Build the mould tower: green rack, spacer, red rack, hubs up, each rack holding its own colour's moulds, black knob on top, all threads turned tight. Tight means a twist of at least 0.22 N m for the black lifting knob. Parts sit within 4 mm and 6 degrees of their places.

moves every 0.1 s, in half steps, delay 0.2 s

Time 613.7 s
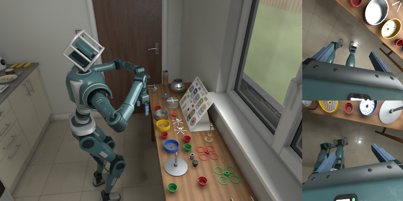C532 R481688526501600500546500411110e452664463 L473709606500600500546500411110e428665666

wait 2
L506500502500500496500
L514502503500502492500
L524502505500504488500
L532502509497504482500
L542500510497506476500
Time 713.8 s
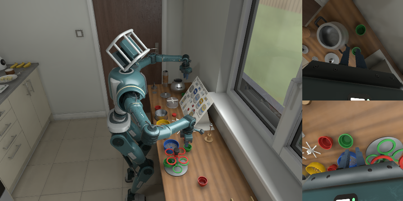C532 R554746502499599512506512401019e497674450 L581718694512597523566509426019e500667696

L547588512510512493500
L532594523508512494500
L527592525507510492500
L520576524
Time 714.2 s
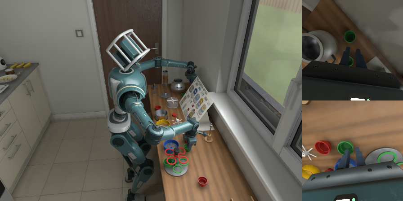C532 R556749502499599512510512401019e499675451 L593737696518594528560512421019e508674688

L512556517503504497500
L506528508
L502510504
hold
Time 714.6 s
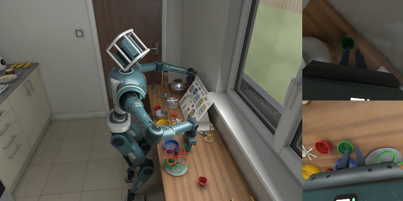C532 R556749502499599512510512401019e498675451 L596747699521593529558512419019e510680685

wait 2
R503514503 L508514503
R504528505 L516528506
R505538506 L517538508
R502534505 L510534508
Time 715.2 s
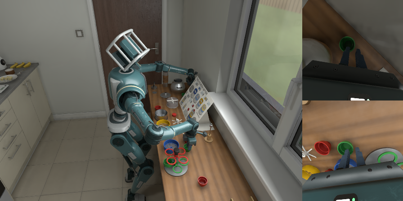C532 R556752502499599511510512401019e499676452 L597750700521593529558512419019e512682682

R499522503 L505522506
hold
hold
R500500500500500500481 L500500500500500500481
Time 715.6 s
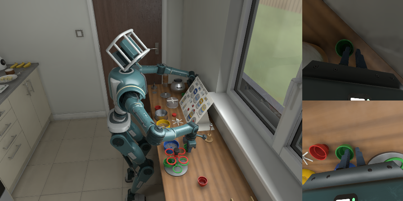C532 R556757503499599512509512401019e501678453 L599755701521593529558512419019e515684678

hold
hold
hold
hold
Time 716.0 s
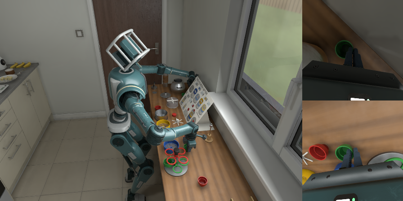C532 R556757503499599512509512401004e501678453 L599755701521593529558512419004e515684678

hold
R502484499 L500478500
R502464499 L500452500
R503442501 L500420500
